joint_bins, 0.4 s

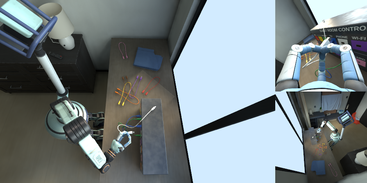R joints 61 41 110 83 100 -11, 380 -251 226, 76 65 -4, 33 -44 -84, 1, tips 0 -8 133, 6 3 130, -6 7 134. Torso joints 217. Base. Camera 369 -411 1208, 13 43 -89, 98 -20 5

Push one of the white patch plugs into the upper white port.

119 157 117 145 122 144 0 128 128 128 128 128 128 128 128 128 128 128 128 128
